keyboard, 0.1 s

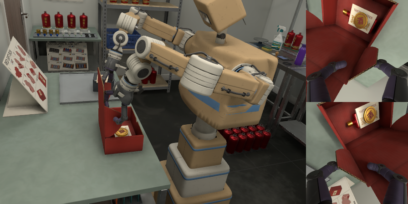R -171 506 1015, -25 90 -34, -11 -38 -92, 47, tips 0 -33 130, 0 31 130. L -112 505 817, -40 90 15, 60 38 -70, 47, tips 0 33 130, 0 -31 130. Base. Camera 685, 5 47 88, 100 -10 0

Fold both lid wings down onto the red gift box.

R> d6 r3 s9 k1 L> r2 w11 i1
